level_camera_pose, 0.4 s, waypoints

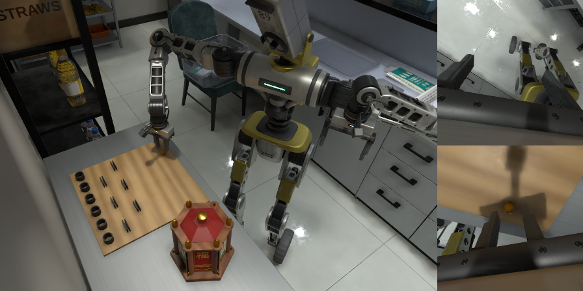R -217 954 988, 0 100 0, -90 0 45, 35. L 391 656 689, 0 100 0, -88 0 48, 110. Base. Camera 1010, 2 69 72, 100 -3 0
R446738497500600500410500545035 L598664422500600500412500548110 B500500500

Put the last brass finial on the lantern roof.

R446745497500600500411500545035
